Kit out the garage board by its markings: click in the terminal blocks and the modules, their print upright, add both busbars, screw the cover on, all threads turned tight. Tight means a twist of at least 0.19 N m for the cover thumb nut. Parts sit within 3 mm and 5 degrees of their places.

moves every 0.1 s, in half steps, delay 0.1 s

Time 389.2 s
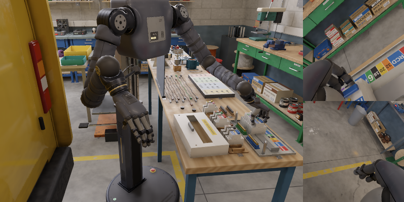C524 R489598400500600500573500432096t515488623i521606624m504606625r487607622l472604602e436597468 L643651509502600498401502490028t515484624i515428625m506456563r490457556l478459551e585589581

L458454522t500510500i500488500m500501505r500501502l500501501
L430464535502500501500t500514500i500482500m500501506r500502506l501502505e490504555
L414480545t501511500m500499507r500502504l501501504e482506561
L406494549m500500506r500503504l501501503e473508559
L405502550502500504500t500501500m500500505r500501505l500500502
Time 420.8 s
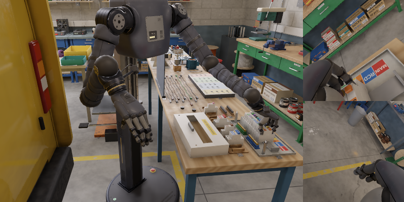C524 R487598400500600500573500432096t515488623i521606624m504606625r487607622l472604602e436596469 L644653488502600498401502490024t514480624i515427625m507455562r490458556l478458551e583585556

hold
hold
hold
hold
L501502498t502486498i501511498
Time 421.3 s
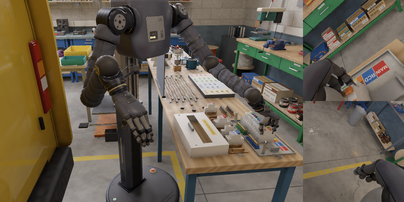C524 R488598400500600500573500432096t515488623i521606624m504606625r487607622l472604602e436596468 L645652488502600499401502490025t514482624i515429625m507455562r490458556l478458551e584585556

L501498498t501495500i501504500
L501494498t500501500i500499500
L500488497t500502500i500498500
L494466498t500503500i500497500
L481448497t500504500i500496500
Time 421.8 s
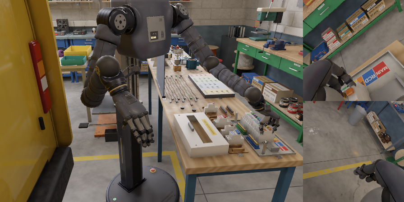C524 R489598400500600500573500432096t515488623i521606624m504606625r487607622l472604602e436596468 L645650488502600499401502490028t514485624i515427625m507455562r490458556l478458551e584585557

L447452494502500501500t501511500i501486500m500501505r500500503l500502504
L414468490t501514500i500482500m500501506r500501504l500501503
L395484484502500501500t501510500m500499507r500500505l501502506
L391496483503500503500m500500506r500500504e466522500
L391500483m500500505r500500504l500500503
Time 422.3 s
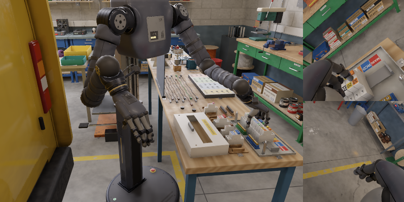C524 R488598400500600500573500432096t515488623i521606624m504606625r487607622l472604602e436596468 L625641485501600499401501490051t514498624i515408626m507455569r490458561l479460556e579590561

L395500484m500501504r500500502l500500502
L415500488500500503500r500500502l500500502
L441500492
L471500497r500501501
L493502499r500501501
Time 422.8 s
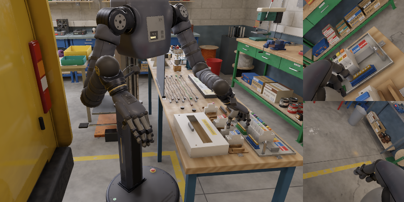C524 R488598400500600500573500432096t515488623i521606624m504606625r487607622l472604602e436596468 L602640481500600500401500490052t515499624i515408626m507456574r490458564l478461559e570595560

hold
Lr500501501
L500502500t500495500i500503500
L499516502t500487500i500511500
L499532502i500511500
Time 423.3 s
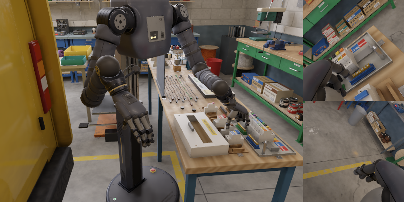C524 R488598400500600500573500432096t515488623i521606624m504606625r487607622l472604602e436596468 L602641481500600500401500490048t515496624i515409626m507456574r490460566l478461559e569595560

L500542500t500489500i500511500
L500542500t500490500i500512500
L500532503t500501500i500502500
L500520503t501495499i501507499m500500499r500500499l500500499
Lt501488498i501511498m500500497r500500497l501500497
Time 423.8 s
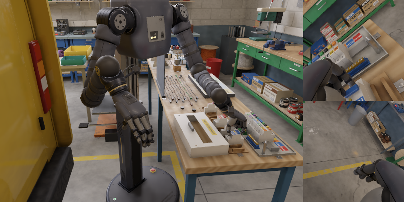C524 R488598400500600500573500432096t515488623i521606624m504606625r487607622l472604602e436596468 L602651482500600500401500490028t515484624i515424626m507456574r490460566l478461559e567596560

L500502500t502481497i502518496
L500500500m500500497r500500497
Lt501483497i502516497m500500497r500500497l501500498
L500498500m500500497l500500498
L500482500m500500497r500500497l500500498e510496501
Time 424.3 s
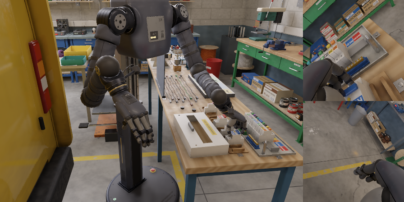C524 R488598400500600500573500432096t515488623i521606624m504606625r487607622l472604602e436596468 L602651482500600500401500490023t515480624i515427625m507456569r490460561l479461556e567596559

L503460500i502517496m500500497r500500497l500500498e516492500
L518440497e521488497
L538434493m500500497r500499498l500499498e529484491
L564456489
L587486485
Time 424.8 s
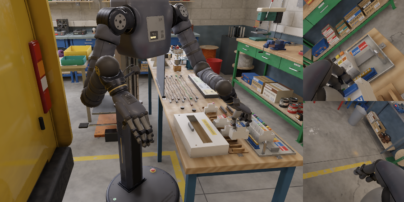C524 R488598400500600500573500432096t515488623i521606624m504606625r487607622l472604602e436596469 L608639480500600500401500490024t515481624i516428625m507456565r490460558l479460553e572593559

L595500484m500499498r499499499l500499499
L597502483
L595502484
L591504486501502498500r500499499l500499499
L581518498
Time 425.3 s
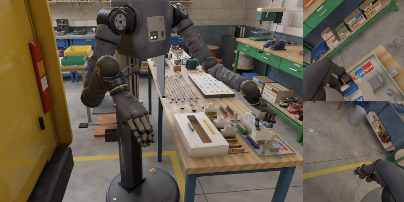C524 R489598400500600500573500432096t515488623i521606624m504606625r487607622l472604602e436596468 L634640476499600500401499490024t515481624i516428625m507455563r490459557l478459551e580585551

L566532512498500499500
L537536521
L510532522
L498518514
hold
